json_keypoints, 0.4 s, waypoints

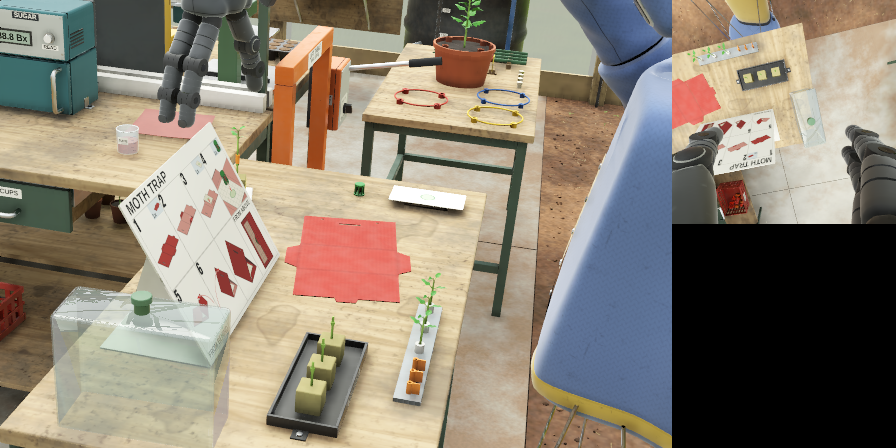R 603 340 487, 0 0 -100, 0 100 0, 152, tips 0 -92 177, 15 90 178, -15 90 178. Base. Camera -99 1369 879, 40 -81 -42, -88 -47 7
{"arm": {"points": [603.8, 340.2, 606.5, 603.5, 254.2, 486.4, 603.4, 426.5, 486.6], "thumb": [0.0, -91.8, 176.7], "index": [15.2, 90.1, 178.2], "middle": [-15.2, 90.1, 178.2]}, "base": [0.0, 0.0, 0.000]}

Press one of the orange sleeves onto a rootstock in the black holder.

{"arm": {"points": [602.0, 342.5, 606.7, 601.8, 256.4, 486.7, 601.8, 428.7, 486.8]}, "base": [-85.3, 16.1, 0.001]}
